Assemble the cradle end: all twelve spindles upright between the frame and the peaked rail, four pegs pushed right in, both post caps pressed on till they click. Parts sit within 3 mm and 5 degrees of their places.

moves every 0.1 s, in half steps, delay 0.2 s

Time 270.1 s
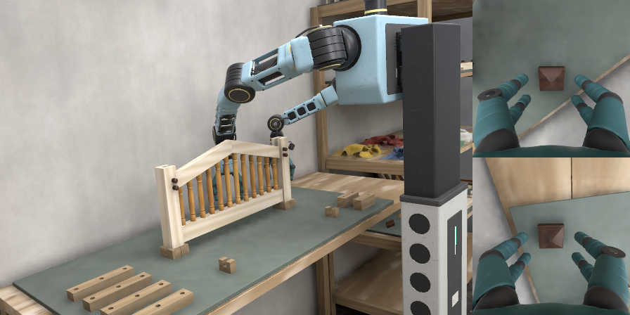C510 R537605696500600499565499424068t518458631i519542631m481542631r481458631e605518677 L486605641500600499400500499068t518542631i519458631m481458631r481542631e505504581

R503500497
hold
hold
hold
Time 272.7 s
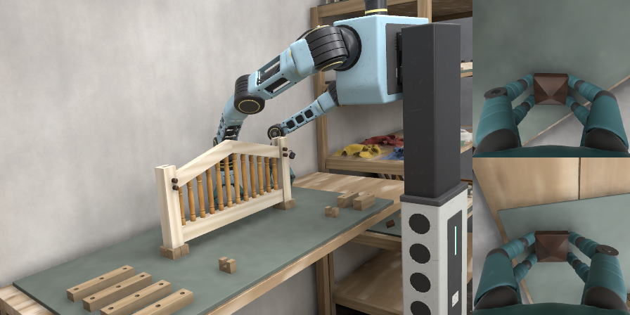C510 R537613696500600500565500424043t519471630i519531631m481531631r481471631e599522668 L486613641500600500400500497043t518529630i519469631m481469631r481529631e511513584

R505410496 L495386487500502500500
R500402489 L480386469499508498500
R494400483497498499500 L463396449499516498500
R483404470 L446410432499520498500
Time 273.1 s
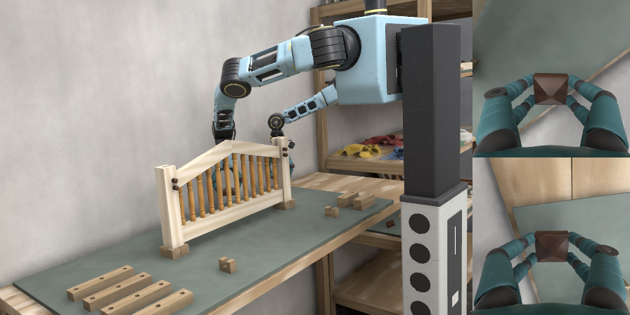C510 R537600696500600501565501424043t519471630i519531631m481531631r481471631e606517678 L485596640499600500400499497043t518529630i519469631m481469631r481529631e503500578

R473408461499496498500 L437422423499524498500
R469414454500496500500 L433428418499526498500
R468418450500496500500 L432432416499526498500
R467420448498496501500 L432432416498526501500
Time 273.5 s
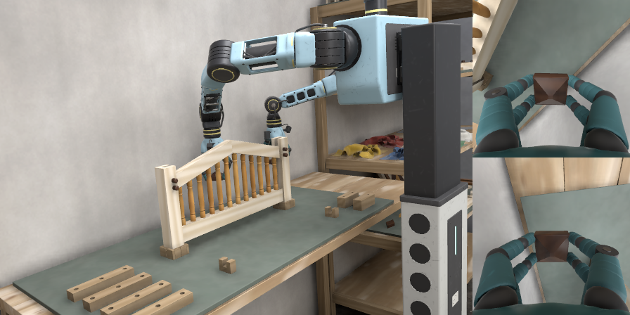C510 R534583691500600500566500425043t519471630i519531631m481531631r481471631e608510683 L475581628500600500401500510043t518529630i519470631m481469631r481529631e495489565

R464420447498496501500 L434432415498524501500
R465420449500496500500 L434430415498524501500
R467420448500496500500 L434432415500526500500
R467420448500496500500 L432432416500526500500
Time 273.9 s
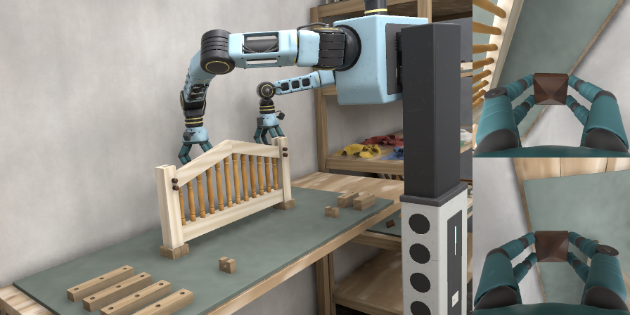C510 R527568681500600500568500427043t519471630i519531631m481531631r481471631e604505683 L463569613500600500403500526043t518529630i519469631m481469631r481529631e492483550

R467422448499496498500 L432432416498526501500
R471424447499496498500 L435430417498524501500
R476428443500494500500 L437432416498524501500
R489438438 L440436415498524501500
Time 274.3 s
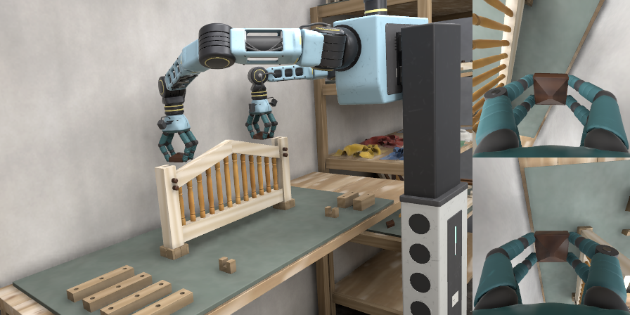C510 R520554672500600500570500428043t519471630i519531631m481531631r481471631e598498679 L450556597500600501409500541043t518529630i519469631m481469631r481529631e493480538

R503450431498496501500 L448440412498524501500
R520466431 L467452406498522501500
R531480432498498501500 L487462403498520501500
R539492435500498500500 L509478406498516501500
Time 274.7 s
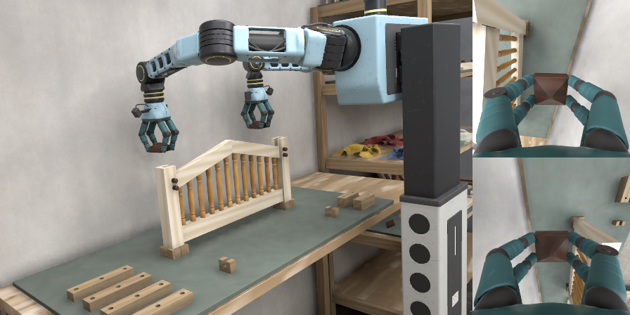C510 R518543660500600500572500430043t519471630i519531631m481531631r481471631e593494676 L439545582500600501416500555043t518529630i519469631m481469631r481529631e494478530

R542500439 L523490409498514501500
R545506442 L531500415500510500500
R546508444 L537504417500508500500
R546508444 L540506420499508498500
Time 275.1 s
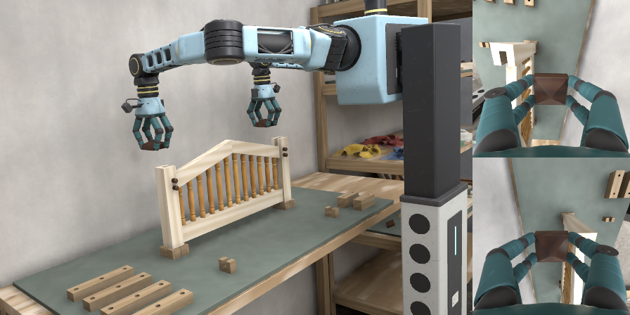C510 R524542648499600501572501431043t519471630i519531631m481531631r481471631e595494677 L440542564500600500422500563043t518529630i519469631m481469631r481529631e498480517

R544506444 L540506422497508499500
R538504451497498499500 L536506428497508499500
R533504461 L532504440
R522502477 L521502463499504498500
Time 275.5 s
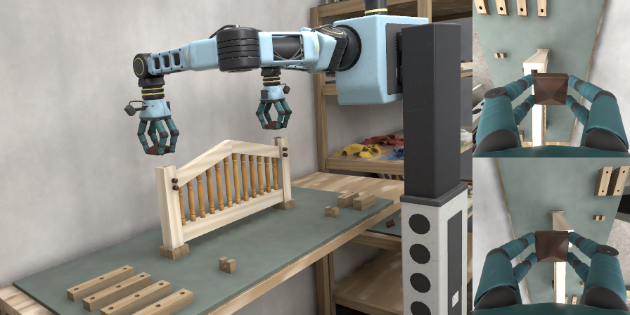C510 R532543638499600501572501431043t519471630i519531631m481531631r481471631e597496679 L446543550500600500426499567043t518529630i519469631m481469631r481529631e506485503

hold
R504500499500500500500
hold
hold
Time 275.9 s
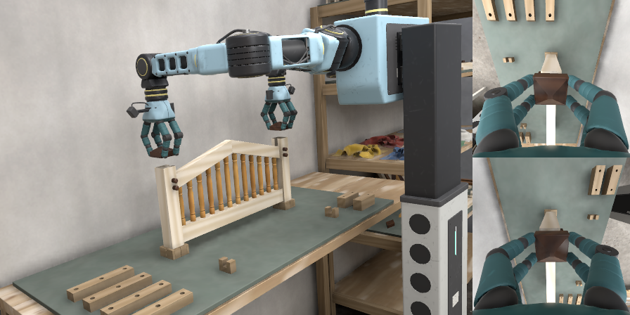C510 R535544634500600500573500432043t519471630i519531631m481531631r481471631e597497679 L449544543500600500427500569043t518529630i519469631m481469631r481529631e510489497

L504498499
hold
hold
R504500501 L506498500
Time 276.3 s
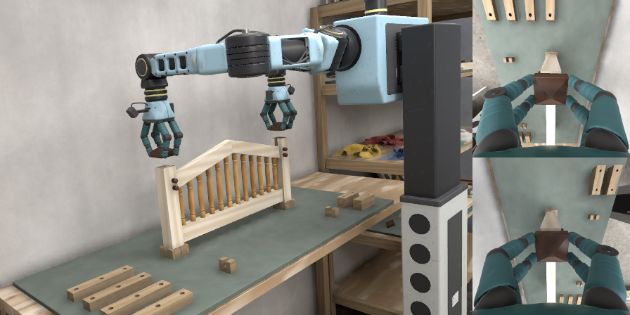C510 R535544634500600500573500432043t519471630i519531631m481531631r481471631e597497679 L449544544501600500427500569043t518529630i519469631m481469631r481529631e510489497

hold
hold
R504498501
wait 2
R508512504498500513500 L496512501500498487500
R510524505498498524500 L490526501502498476500
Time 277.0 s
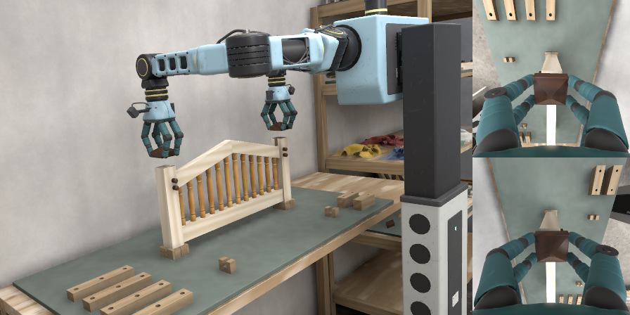C510 R535544634500600500573500432043t519471630i519531631m481531631r481471631e597497679 L450544543501600500427500569043t518529630i519469631m481469631r481529631e511489497

R512528504497498533500 L488530502501498468500
R511526502496500531500 L492524503500500470500
R509518501497500522500 L498516501500500481500
R504512499 L504512499
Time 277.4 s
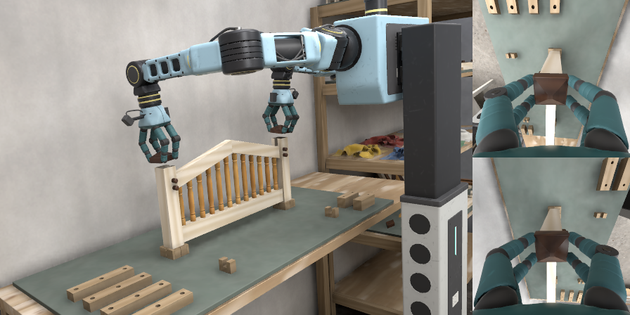C510 R535547635488599499573508432043t519471630i519531631m481531631r481471631e602499683 L448548544513599501427509568043t518529630i519469631m481469631r481529631e506486503

R497506497 L510506499
R493502498501500497500 L514502497t501476493i500540483
R493502498500500489500 L515500499500500511500
R496502499502500480500t500523493i500461484m500461484 L513502502499500522500
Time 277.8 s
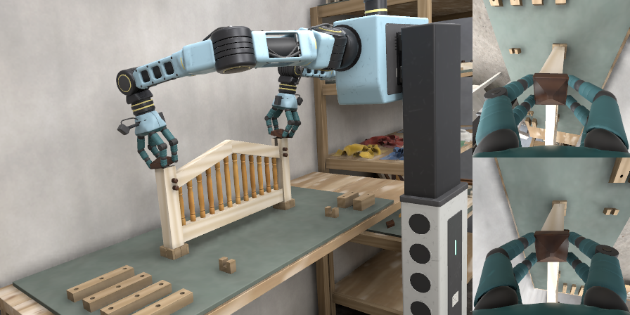C510 R535550635478598498572515432043t519471630i519531631m481531631r481471631e606502685 L448551544522598501428516568043t518529630i519469631m481469631r481529631e503485507

R496504501500500477500 L511504500499500526500
R498504501501500474500 L508504499500500525500
R500506500502500480500 L506504500501500521500
R502506499502500487500 L503504501501500515500
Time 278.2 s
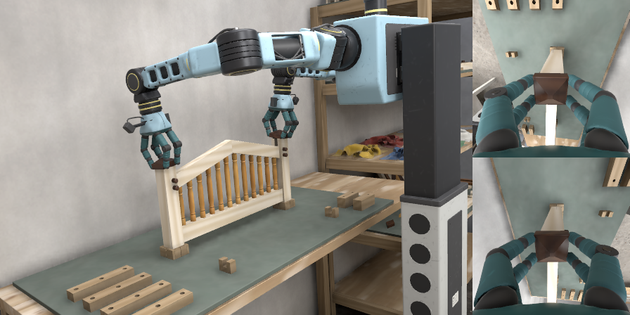C510 R534551635488599499573508432043t519471630i519531631m481531631r481471631e602501682 L449552544512599500427508568043t519529630i519470631m481469631r481529631e507487501

R504504501500500494500
hold
R504500501
hold
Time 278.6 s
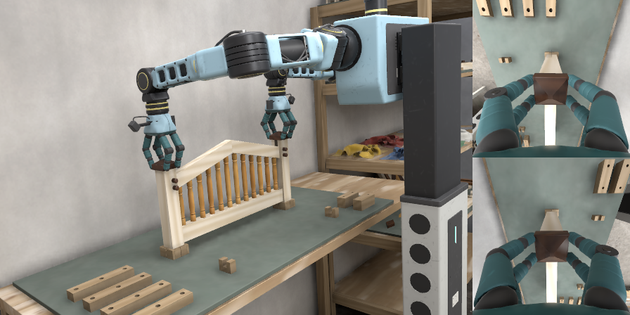C510 R534552635499600499573500432043t518471630i519531631m481530631r481471631e598500679 L449553544501600500427501568043t519529630i519470631m481469631r481529631e510489498

hold
R504502501 L502502499
R504506501 L502504499
R504510501 L502508499
R504512501 L502512499
R504512501 L502514499
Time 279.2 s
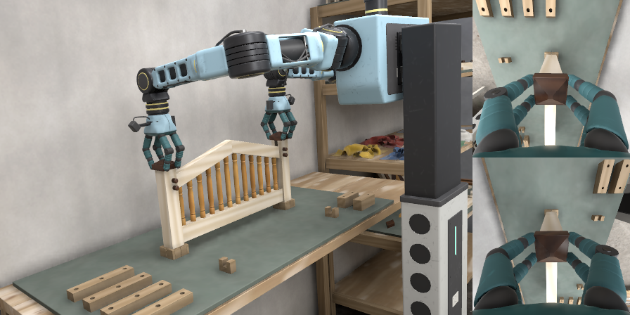C510 R534552635499600499573500432043t518471630i519531631m481530631r481471631e598501679 L449553544501600500427501568043t519529630i519470631m481469631r481529631e510489498

L502512499
R504504501 L500504500
R504496501 L500496500
R504494501 L500494500
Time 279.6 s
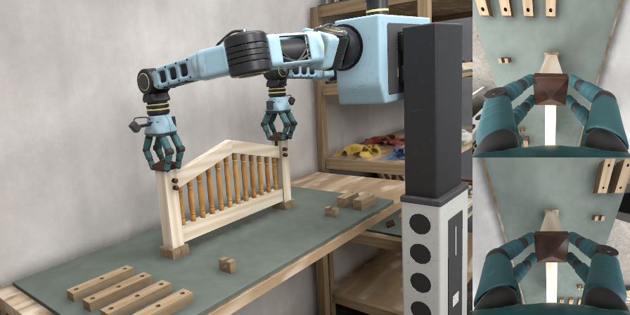C510 R534553634498600499573500432043t518471630i519530631m481530631r481471631e598501678 L450553544501600500427501568043t519529630i519470631m481469631r481529631e509488498

R504492501 L502492499
hold
L504492499
hold
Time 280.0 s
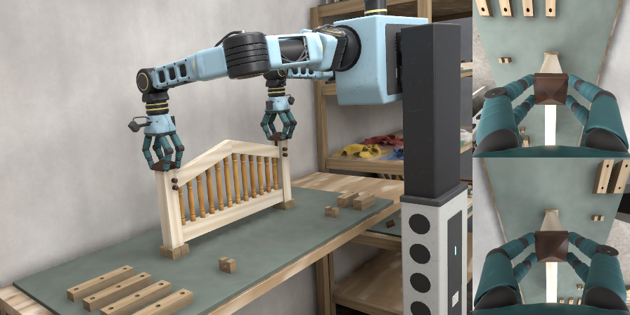C510 R534552635499600499573500432043t518471630i519530631m481530631r481471631e598501679 L449553544502600500427501568043t519529630i519470631m481469631r481529631e510489498

hold
R505496502t500512497i500479494m500479494r500520494 L504496499t500488497i500522494m500521494r500480494
R505498502t499500500i500499500m500501500r500501500 L504498499t500499500i500499500m500500499r500499500
Rt500498500i500502500m500502500r500498500 Lt500502500i500498500m500498500r500502500
R504494501t500496500i500504500m500504500r500496500 L504494499t500504500i500496500m500496500r500504500
R504470501t501490500i500510500m500509500r500490500 L504470499t500510500i500491500m500491500r500511500
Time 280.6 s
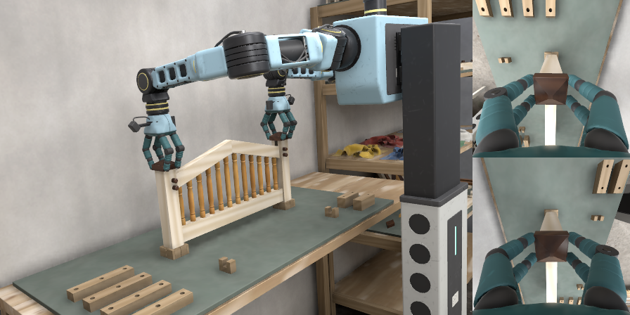C510 R534552635499600499573500432045t518470630i519531631m481531631r481470631e598501679 L449553544501600500427501568045t519530630i519468631m481468631r481530631e510489498

R508440497t500484500i500515500m500515500r500484500 L504440494t500517500i500486500m500486500r500518500
R527418486t500489501i500511500m500511500r500488500 L515418478t500512500i500489500m500489500r500513500
R548414474502500499500 L531412455i500494500m500494500r500506500e531520472
R571426462i500501500r500498500e509458514 L545424435498500501500e544534461
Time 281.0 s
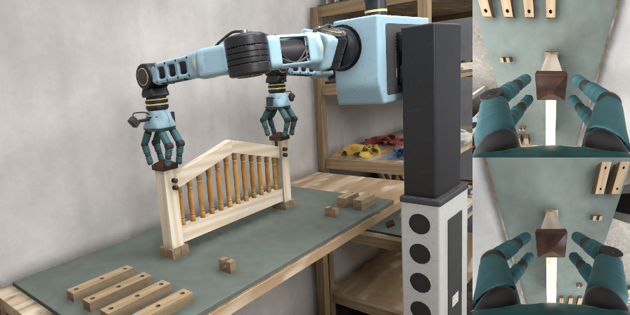C510 R534548635499600499573500432065t519459631i519541631m481540631r481460631e598499679 L449548544501600500427501568065t519541631i519460631m481460631r481540631e510489497

R584444456501500497500e512450515 L553442422t500500501
R579462459 L547458428498502501500
R561474470501502496500 L538470444
R536484483 L523484469
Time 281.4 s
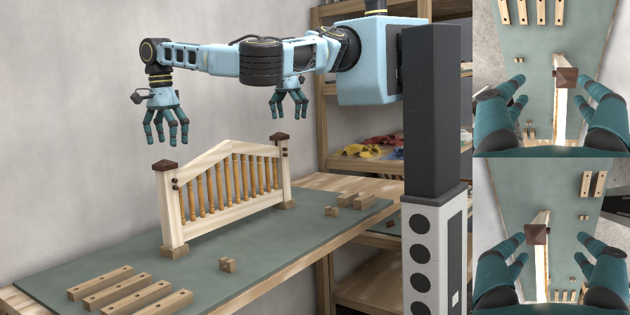C510 R545534629498600500573501432076t518454631i519546631m481546631r481454631e600491682 L456534533500600500427500568076t519547631i519454631m481454631r481546631e518494490

hold
L505498496
hold
hold
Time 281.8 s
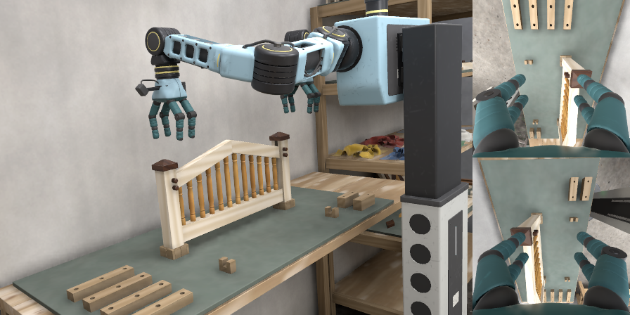C510 R553530625500600501573501431076t518454631i519546631m481546631r481454631e601488683 L460531526500600500427500569076t519546632i519454631m481454631r481546631e523497487

hold
hold
R504500501
hold
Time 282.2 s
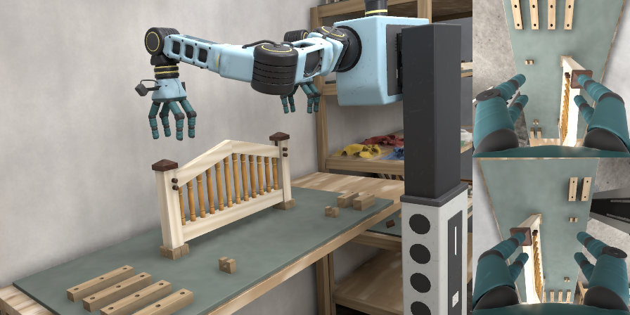C510 R553530625500600500573500431076t518454631i519546631m481546631r481454631e601488683 L460531526500600500427500569076t519546632i519454631m481454631r481546631e523497487

hold
hold
hold
hold
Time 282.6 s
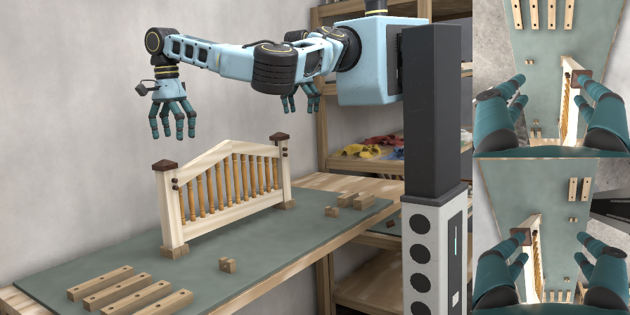C510 R553531625500600500573500431076t518454631i519546631m481546631r481454631e601488683 L460531526500600500427500569076t519546632i519454631m481454631r481546631e523497487

hold
hold
hold
